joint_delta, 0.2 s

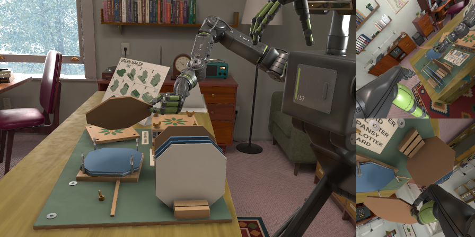R joints 125 36 -136 105 25 -20 -20, 638 -136 234, 99 -5 -9, -1 80 -61, 0, tips 15 39 123, 17 53 125, 7 45 63, -10 42 56, -22 42 51. L joints 114 41 -56 83 96 -105 14, 461 203 460, 0 0 -100, -83 56 0, 96, tips 15 12 123, 21 -106 124, 4 -106 125, -13 -107 122, -28 -104 102. Torso joints 396. Base. Camera 998 764 508, -43 -85 -31, -90 44 2

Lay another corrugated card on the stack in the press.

R553454413479567562404500t503521491i503479490m500500500r500499501l500500500 L500500500499500500500500 B500500500
